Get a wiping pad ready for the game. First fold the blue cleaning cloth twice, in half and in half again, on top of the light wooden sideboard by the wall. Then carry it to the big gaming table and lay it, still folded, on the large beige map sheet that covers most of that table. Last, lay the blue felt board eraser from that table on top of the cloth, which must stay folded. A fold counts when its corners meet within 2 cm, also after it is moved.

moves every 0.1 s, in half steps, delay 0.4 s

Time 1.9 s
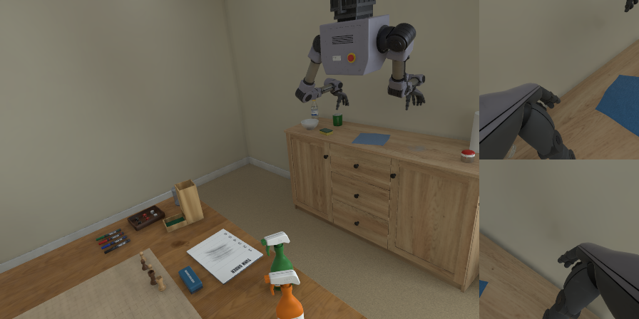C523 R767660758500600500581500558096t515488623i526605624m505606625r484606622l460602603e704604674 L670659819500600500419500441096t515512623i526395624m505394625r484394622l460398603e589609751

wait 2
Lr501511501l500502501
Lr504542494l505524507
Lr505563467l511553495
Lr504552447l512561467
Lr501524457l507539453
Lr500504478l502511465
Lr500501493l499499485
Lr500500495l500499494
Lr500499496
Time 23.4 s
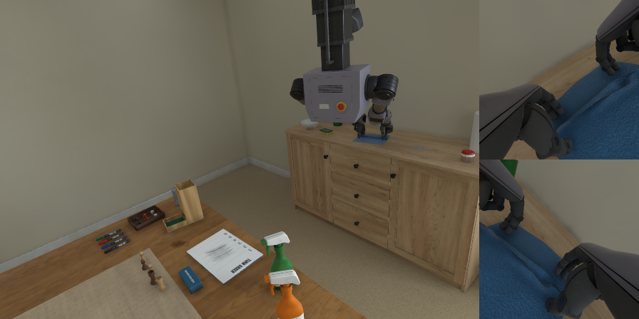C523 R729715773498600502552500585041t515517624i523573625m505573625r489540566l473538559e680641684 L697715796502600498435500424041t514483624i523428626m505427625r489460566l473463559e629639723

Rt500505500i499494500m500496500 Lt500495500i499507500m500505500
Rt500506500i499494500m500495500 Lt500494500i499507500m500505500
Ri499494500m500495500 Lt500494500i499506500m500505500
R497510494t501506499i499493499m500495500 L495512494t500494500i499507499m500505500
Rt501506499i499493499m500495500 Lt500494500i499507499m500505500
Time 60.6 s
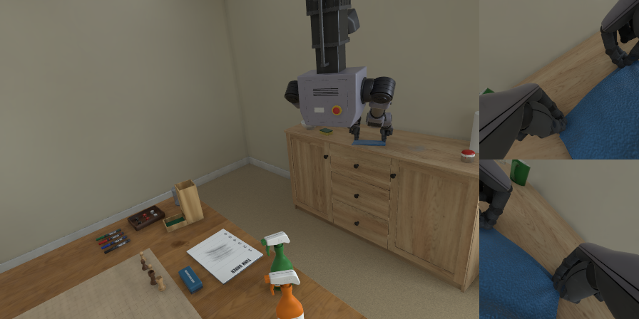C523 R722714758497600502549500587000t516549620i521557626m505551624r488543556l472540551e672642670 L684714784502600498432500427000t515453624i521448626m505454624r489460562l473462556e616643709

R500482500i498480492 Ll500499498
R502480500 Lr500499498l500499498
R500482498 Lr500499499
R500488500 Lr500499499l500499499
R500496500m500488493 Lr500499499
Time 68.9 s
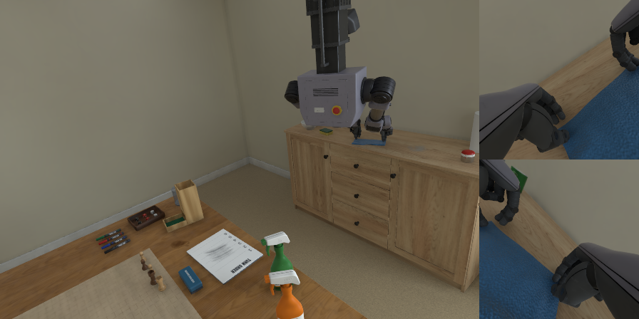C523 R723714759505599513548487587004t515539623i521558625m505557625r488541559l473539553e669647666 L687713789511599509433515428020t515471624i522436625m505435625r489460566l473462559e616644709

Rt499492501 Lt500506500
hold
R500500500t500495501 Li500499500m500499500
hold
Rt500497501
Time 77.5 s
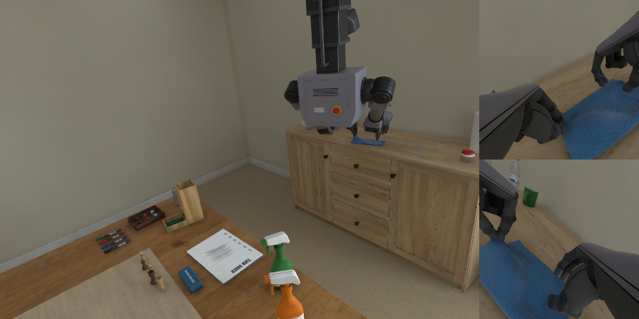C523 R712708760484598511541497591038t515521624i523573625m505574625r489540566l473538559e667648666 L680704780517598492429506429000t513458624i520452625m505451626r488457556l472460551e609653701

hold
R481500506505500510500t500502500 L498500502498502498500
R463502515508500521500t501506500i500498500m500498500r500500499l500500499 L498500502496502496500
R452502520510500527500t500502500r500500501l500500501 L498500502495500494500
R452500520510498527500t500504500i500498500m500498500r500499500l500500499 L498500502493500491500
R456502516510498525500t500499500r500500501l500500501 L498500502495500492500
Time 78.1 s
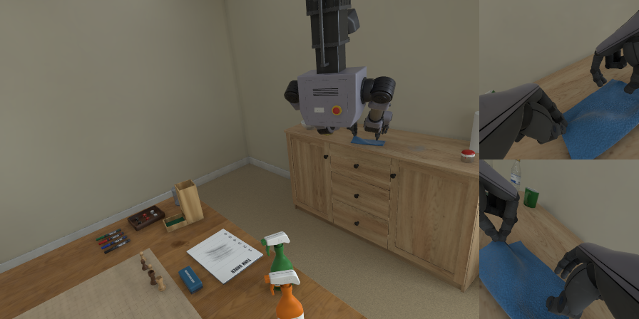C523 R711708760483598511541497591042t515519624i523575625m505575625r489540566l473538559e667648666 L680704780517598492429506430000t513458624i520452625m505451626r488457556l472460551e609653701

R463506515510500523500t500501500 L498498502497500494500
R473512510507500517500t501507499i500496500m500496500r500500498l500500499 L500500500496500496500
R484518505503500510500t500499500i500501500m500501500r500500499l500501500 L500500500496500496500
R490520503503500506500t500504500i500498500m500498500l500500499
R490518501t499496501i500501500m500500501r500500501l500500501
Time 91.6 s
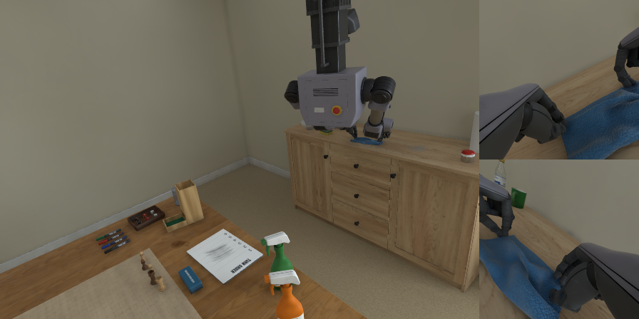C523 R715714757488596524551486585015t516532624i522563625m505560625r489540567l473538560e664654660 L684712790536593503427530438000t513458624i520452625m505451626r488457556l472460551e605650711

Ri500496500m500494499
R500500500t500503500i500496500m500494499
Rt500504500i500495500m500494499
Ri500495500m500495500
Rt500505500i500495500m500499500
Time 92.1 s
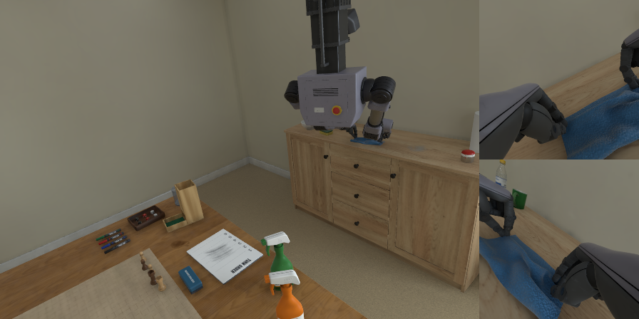C523 R714714756488596525551485585003t515538624i521557625m505554626r489540567l473538560e663655658 L684712790536593503427530438000t513458624i520452625m505451626r488457556l472460551e605650711

Ri499494499m500499499
Rt501510497m500494497r500500499l500500499
Rt502522491i499490495m500487493r500500497l500500498
Rt504533484i499484492m500481490l500500497
Rt504536482i499482491m500481489r500500497
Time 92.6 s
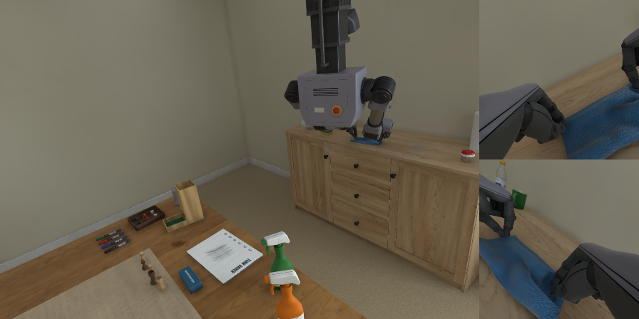C523 R714714756488596525551485585000t515538625i521552626m505551627r489540567l473538560e663655658 L684712790536593503427530438000t513458624i520452625m505451626r488457556l472460551e605650711

Ri499484492r500500497l500500498
R500502498i499487494r500500497l500500498
Rr500500497l500500498
Rr500500497l500500498
Rl500500498
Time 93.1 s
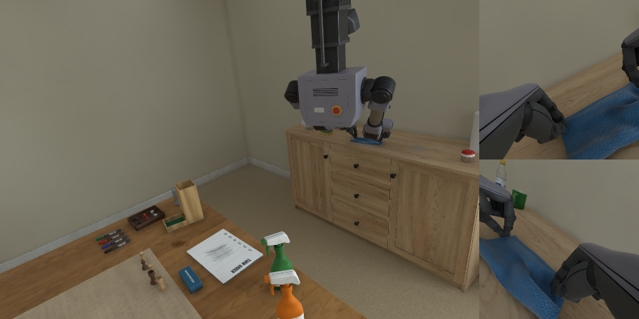C523 R714714756488596525551485585000t514539625i520547624m505549626r489540563l473538557e663655658 L684712790536593503427530438000t513458624i520452625m505451626r488457556l472460551e605650711

Rr500501497l500501498
Ri499486493l500501498
Rl500501498
Rr500501499
Rl500501499
Rr500501499l500501499
Rr500501499
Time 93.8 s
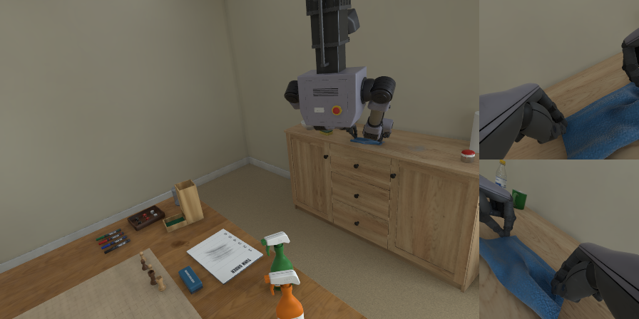C523 R714714756488596525551485585000t514540625i520547624m505550627r488541557l473538553e663655658 L684712790536593503427530438000t513458624i520452625m505451626r488457556l472460551e605650711

Rl500501499
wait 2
R504488500496500502500
R508476501494500503500
R512468503492500505500
R510470501492500505500
R506482500
R502494500498500502500
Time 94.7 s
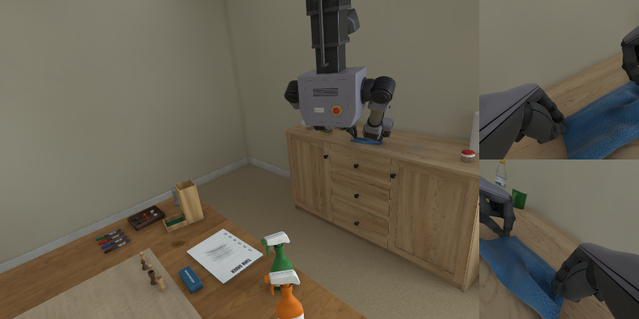C523 R714712755487596523551487585000t514541625i520547624m505550627r488543555l472540550e663655658 L684712790536593503427530438000t513458624i520452625m505451626r488457556l472460551e605650711

hold
hold
hold
hold
R497488492500500506500 L497480494496502504500
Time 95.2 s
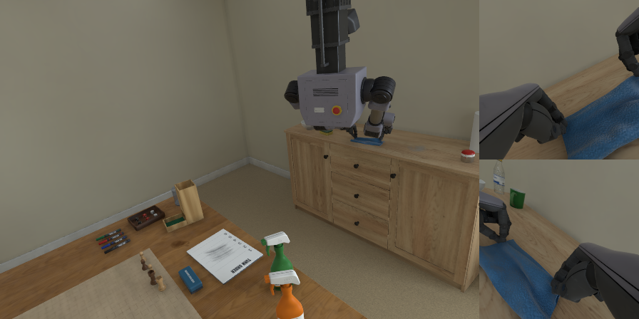C523 R716707755484597518552492585000t514541625i520547624m505550627r488543555l472540550e665653660 L684712790536593503427530438000t513458624i520452625m505451626r488457556l472460551e605650711

R493476483501500510500 L495462488493504509500
R492470479501500514500 L493456485491504511500
R492472479501500514500 L489456483489504513500
R488468479499500516500 L487454485485506515500
R484468479499500518500 L485460485481506516500
R484468481499500518500 L483462487480504518500
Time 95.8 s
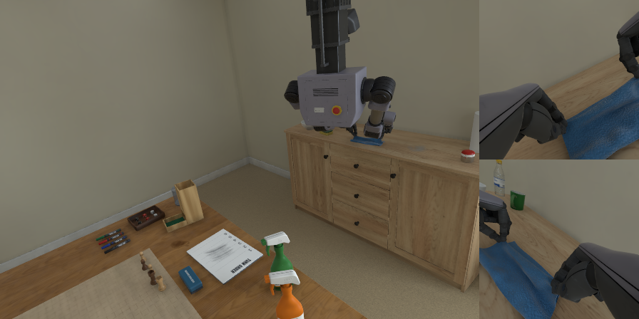C523 R715705754480596519552494585000t514541625i520547624m505550627r488543555l472540550e665654659 L683708789533594500426526438000t513458624i520452625m505451626r488457556l472460551e605651710

R485474483499500516500 L483466487485504517500
R491484489499500510500 L491480489489502511500
hold
L500500500
hold
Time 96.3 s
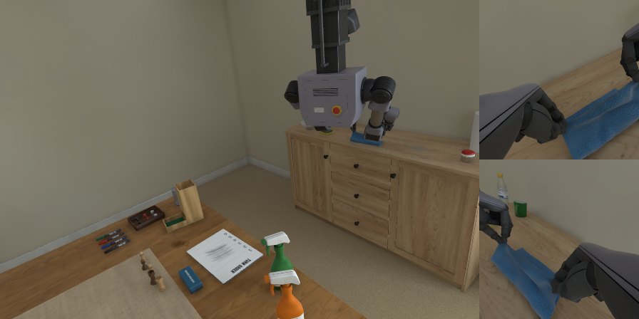C523 R711696748466592519553502585000t514541625i520547624m505550627r488543555l472540550e664657656 L679697784519597485421506439000t513458624i520452625m505450626r488457556l472460551e607650710

hold
hold
R507514509502500494500 L507516507509500493500
R515528515507500487500 L515530515515500485500
R519536518509502485500 L517538515518502481500
R519536518509502485500 L519536518518502481500
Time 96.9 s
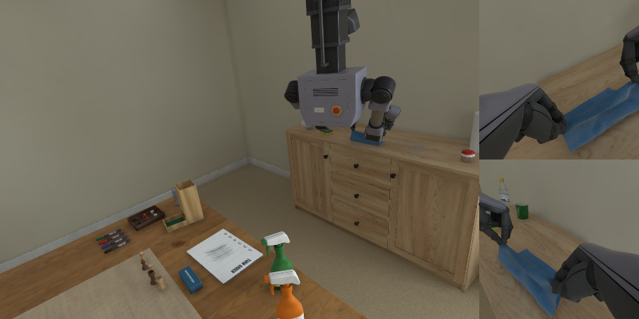C523 R709694747462591518552505585000t514541625i520547624m505550627r488543555l472540550e664657655 L678694783514597480420500440000t513458624i520452625m505450626r488457556l472460551e608649711

R517530515507502485500 L517532515515500483500
R515526513507504485500 L515528513513498487500
R513522513507504487500 L513524511511498489500
R513524513507504489500 L515524513511498489500
R515522513507504487500 L515524515513498489500
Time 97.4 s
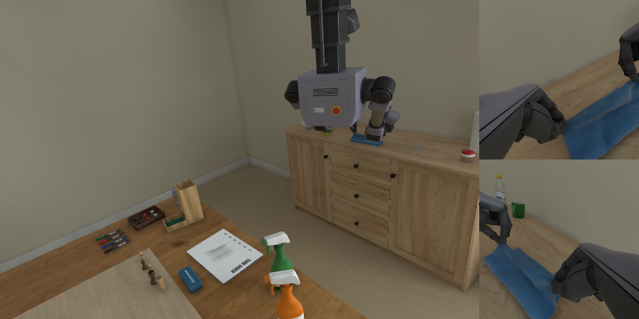C523 R714702751473593524553494585000t514541625i520547624m505550627r488543555l472540550e665657655 L682702787527596493421518442000t513458624i520452625m505450626r488457556l472460551e606650710

R515522513507504487500 L515522513511500491500
R513522513505502488500 L513522511511500491500
R511522513505502488500 L513520511511498491500
R507512509505502492500 L507514507
hold
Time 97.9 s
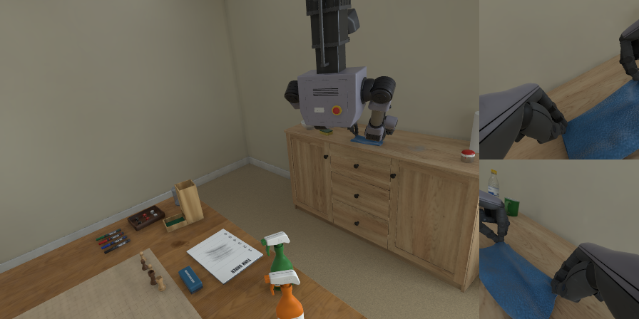C523 R718708755485594531554482582000t514541625i520547624m505550627r488543555l472540550e665657656 L687708791537593503424532443000t513458624i520453625m505451626r488457556l472460551e606649712

L500500500
hold
hold
hold
hold
L502500498
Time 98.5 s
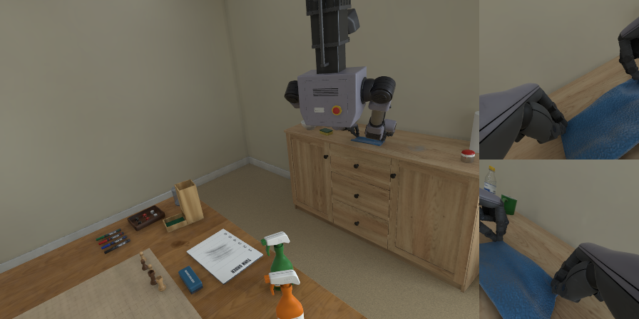C523 R721712757492594534554476581000t514541625i520547624m505550627r488543555l472540550e666655657 L689712793541591509426539445000t513458624i520452625m505451626r488457556l472460551e608645717

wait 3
Rt505530486i499489495m500484490r500500501l500500501 Lt505473487i499514494m500514492r500500501l500500501
Rt503514493i500500498m500495494r500498505l500499504 Lt503488494i500502498m500503496r500501504l500501504
Rt502496499i501511501m500509498r500497507l501497506 Lt502505500i501490501m500491499r500501505
Rt501489500i501514501m500513498r500499506l500498506 Lt501512501i501486501m500487500r500503507l501503506
Rt501487501i501513501m500512499r500499506l500499505 Lt501513501m500487500r500502507l500502506
Rt500490501i501509501 Lt500509501i501492500m500492501r500501505
Rt500497500i500504500m500502500l500500502 Lt500503500m500498500
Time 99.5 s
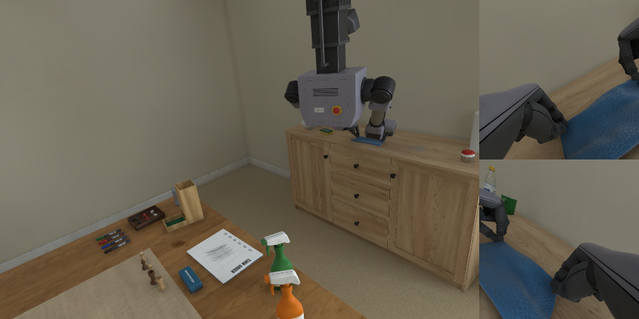C523 R721712757492594534554476581000t514541624i520548624m505551627r488542557l472540552e666655657 L689712793541591509426539445000t514458624i521452625m505450626r488458557l472460552e608645717

Ri500501500m500499501r500500501
R502492498t500498500i500503500m500502501 L498492502t500501500i500498500m500499500
R504474496 L496474504t500503500i500497500m500497500
R507462489498502502500t500497500i500503500m500503500 L487462507496500502500
R508460479495502508500t500497500i500502500m500502500 L479458510488500505500t500504500i500496500m500497500
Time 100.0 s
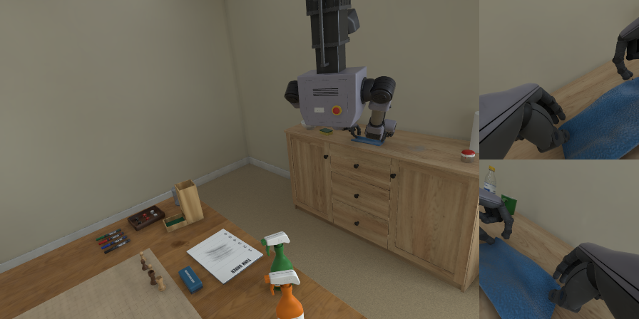C523 R721712757492594534554476581020t515529624i522564625m505565625r489540565l473538559e666655657 L689712793541591509426539445019t515470625i522437625m505436625r489460566l473463560e608645717

R511460469493502513500t500497500i500502500m500502500 L471458516479498508500t500502500i500498500
R513460465493502517500i500502500m500502500 L466458519473496512500t500503500i500497500m500497500
R513458461493502517500t500497500i500502500m500503500 L464458521471496514500
R513460461491502517500i500502500 L462458523469498513500t500502500i500497500m500498500
R511464463491504517500t500497500i500502500m500502500 L464460521471498512500t500502500m500498500
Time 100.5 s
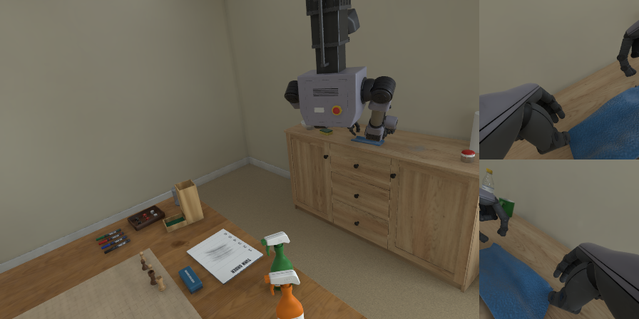C523 R722705754490594533555478580026t515527624i522567625m505567626r489540566l473538559e665657655 L686705794540592505425535443025t515473625i522433625m505433625r489460566l473463560e606648714

R511466467493502515500 L468464519475498510500t500502500i500498500
R506476474495502512500t500499500i500501500 L477474510481498508500
R503490488 L490490503
R500498496498500502500
hold
